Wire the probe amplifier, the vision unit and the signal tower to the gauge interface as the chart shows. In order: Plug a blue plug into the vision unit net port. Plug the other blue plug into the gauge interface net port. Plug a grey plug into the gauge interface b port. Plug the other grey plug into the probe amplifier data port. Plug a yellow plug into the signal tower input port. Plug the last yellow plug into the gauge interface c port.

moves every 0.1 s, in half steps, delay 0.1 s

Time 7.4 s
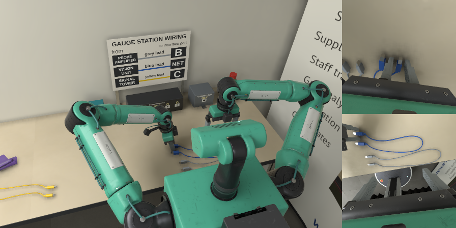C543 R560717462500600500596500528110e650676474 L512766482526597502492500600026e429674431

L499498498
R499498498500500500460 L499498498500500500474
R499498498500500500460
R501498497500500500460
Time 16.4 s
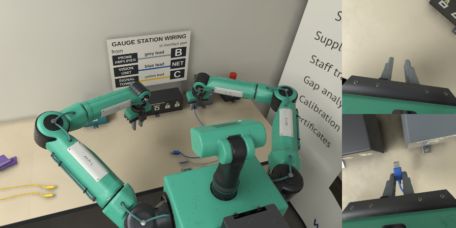C543 R540754539492597525596500529016e629693487 L469733482491599511577500564026e411667408

R529502511
R548506521503502501500
R564508529504502500500
R565510531504500500500
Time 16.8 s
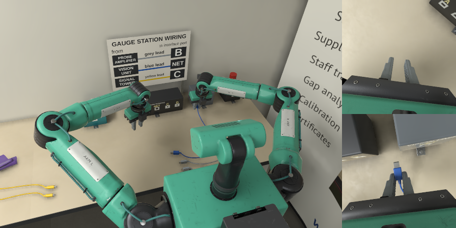C543 R548755543492596526596500528016e636695485 L469733482491599511577500564026e411667408

R558510530 L501498497
R540512528
R522512524
R510508515502500499500
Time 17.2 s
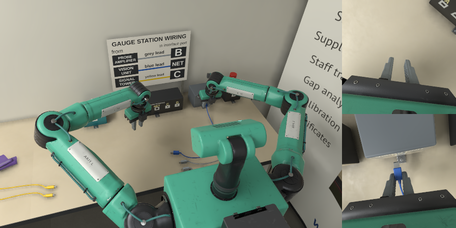C543 R559758549492596527596500529016e641697484 L470733482490599511577500564026e411667408

R504502507
R501500502
R500498500
hold
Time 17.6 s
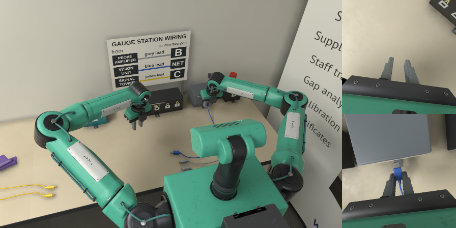C543 R560759551493596528596499529016e640698484 L470733482491599511577500564026e411667408

hold
R497498506
R494498515
R493498517
R493498517
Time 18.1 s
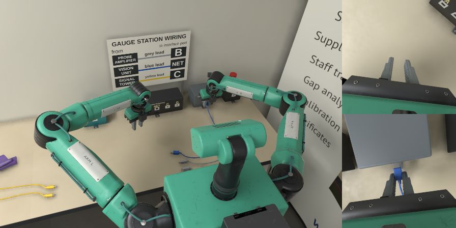C543 R559759554493596527596499529016e638698485 L470733482491599511577500564026e411667408

R493498517
R493498517503502501500
hold
hold
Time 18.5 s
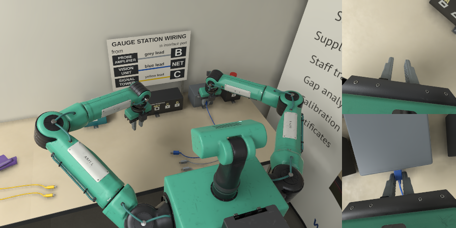C543 R559759555493596527596499528016e636698486 L470733482490599511577500564026e411667409

R498498505
R499498503
R499498498
R502498495
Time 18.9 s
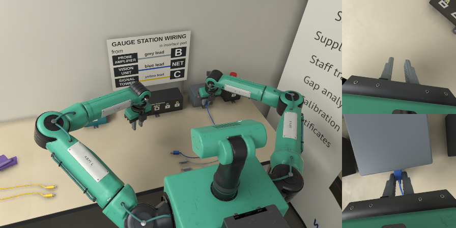C543 R559759555493596527596499528016e637698485 L470733482491599511577500564026e411667409

hold
hold
hold
R500496496500500500516
hold
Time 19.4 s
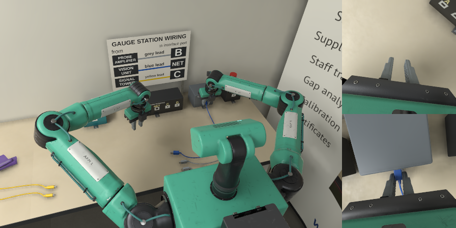C543 R559759555493596528596499528016e638698485 L469733482491599511577500564026e411667408

hold
hold
R502490492 L491498496
R505472484 L472500490
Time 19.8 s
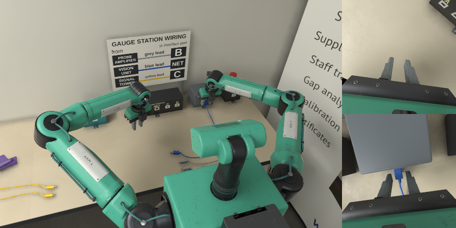C543 R559759555493596528596499528032e638698485 L469733482491599511577500564026e411667408

R502456467500504500500 L446498480
R494450448500514500500e509468491 L418498472e459516445
R480462431500528500500 L413498470e458518441
R466484421498544501500 L425498475e467518452
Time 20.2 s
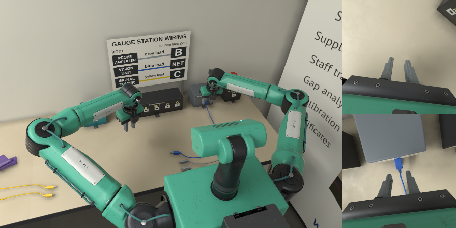C543 R558750547495596529598499521032e641691483 L456733478491599511577500564026e403670397

R455502418498554501500 L447500483
R452508417498558501500 L470500491
R450508413498558501500 L488498495
R452508412498558501500
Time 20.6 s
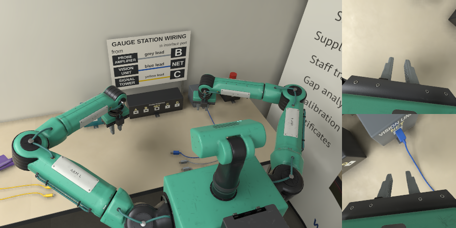C543 R548750529505596528598500480032e632688485 L446733475491599511577500564026e399672391

R451506411498558501500 L501498497
R452506412498558501500
R452508412496558502500
R452508412498556501500e429494507
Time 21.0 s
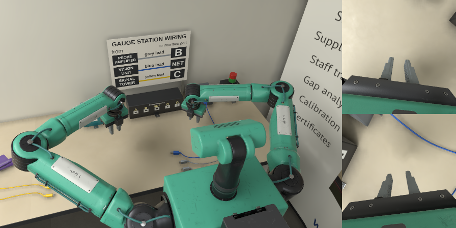C543 R537752510516596523580500440032e618687488 L445733475491599511577500564026e399672391

R451508411498556501500e425494505
R450508409498558501500
R451508411498558501500
R451506411499558503500
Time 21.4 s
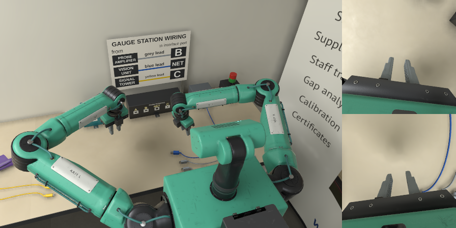C543 R527754493523596514553500415032e606686489 L445733475491599511577500564026e399673391

R456506419499552503500
R465506432498542501500
R475504450498532501500
R485500469498520501500
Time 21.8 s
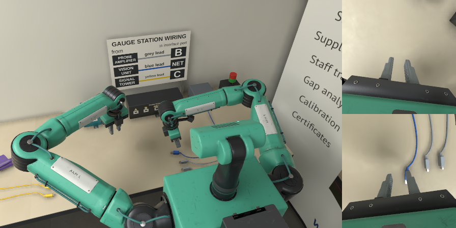C543 R516756475526596504514500401032e591687488 L445733475491599511577500564026e399673391

R494500485498510501500
R499500494
hold
hold
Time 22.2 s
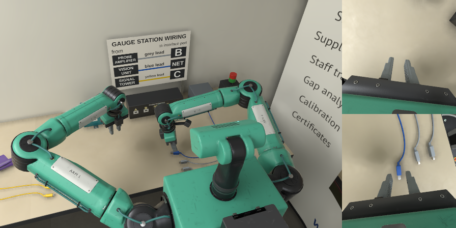C543 R515756472526597501507500400032e590687488 L445733475491599511577500564026e399673391

hold
hold
R504498500 L506496499
hold
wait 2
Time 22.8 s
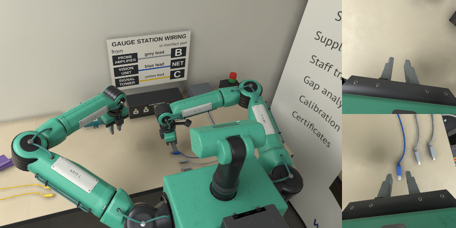C543 R515756472526597501507500400032e590687488 L446733475491599511577500564026e399672392

R497516499500510500494
R494532501501516502500
R496540500501514502500
R499538498502508499500
